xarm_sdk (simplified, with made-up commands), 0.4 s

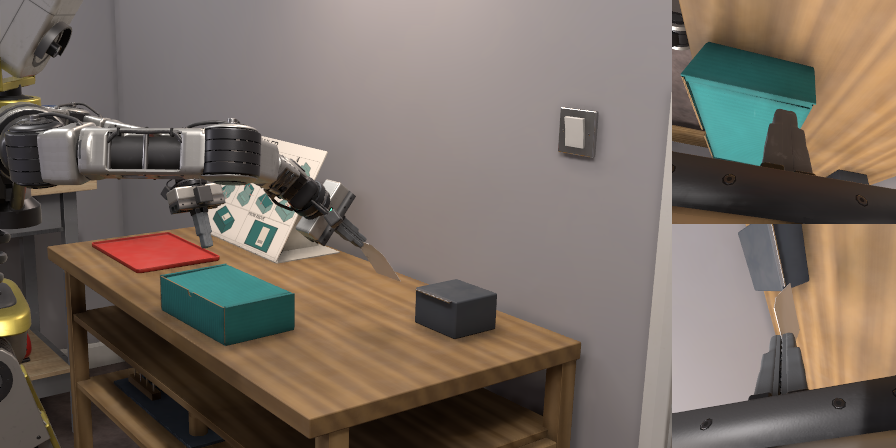R 632 -156 987, 76 12 -64, -63 -11 -77, 0. L 440 169 925, 8 -41 -91, 98 19 0, 0. Base. Camera -173 -1682 1423, 43 87 -23, 90 -44 1
right.set_servo_cartesian([631.7, -155.6, 986.9, -129.4, -0.4, -80.7])
right.set_gripper_position(0)
left.set_servo_cartesian([440.3, 168.8, 925.3, 179.9, 24.8, 100.9])
left.set_gripper_position(0)
base.move(0.0, 0.0, 0.0)

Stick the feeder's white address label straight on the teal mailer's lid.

right.set_servo_cartesian([545.4, -94.3, 987.0, -133.0, -0.1, -79.8])
right.set_gripper_position(3)
left.set_servo_cartesian([440.3, 168.9, 925.3, 179.8, 24.8, 100.9])
base.move(0.2, 0.0, 0.0)
